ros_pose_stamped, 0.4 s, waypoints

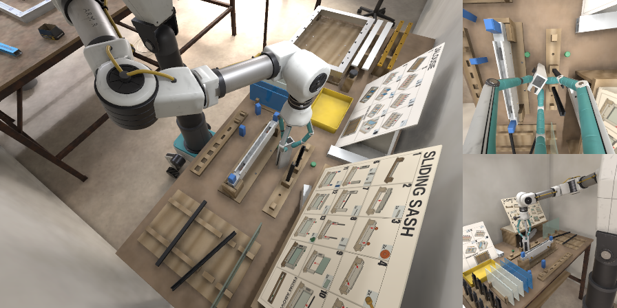R 587 -123 952, 0 0 -100, 82 -57 0, 26, tips 0 -23 199, 14 10 198, -14 10 198. Base. Camera 668 -545 1590, -31 40 -86, 86 51 -7
pose: {position: {x: 0.5873, y: -0.1228, z: 0.9520}, orientation: {x: -0.886, y: -0.464, z: -0.002, w: 0.001}}
gripper: {position: 0.0259}
thumb: {thumb_x: 0.0000, thumb_y: -0.0231, thumb_z: 0.1992}
index: {index_x: 0.0141, index_y: 0.0103, index_z: 0.1981}
middle: {middle_x: -0.0140, middle_y: 0.0105, middle_z: 0.1979}
base: {forward: 0.0000, left: 0.0000, turn_left: 0.000}

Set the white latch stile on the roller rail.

pose: {position: {x: 0.5822, y: -0.1142, z: 1.0120}, orientation: {x: -0.886, y: -0.464, z: 0.001, w: -0.001}}
gripper: {position: 0.0116}
thumb: {thumb_x: 0.0000, thumb_y: -0.0065, thumb_z: 0.1950}
index: {index_x: 0.0032, index_y: 0.0012, index_z: 0.1931}
middle: {middle_x: -0.0023, middle_y: 0.0021, middle_z: 0.1930}
base: {forward: 0.0005, left: -0.0003, turn_left: 0.000}
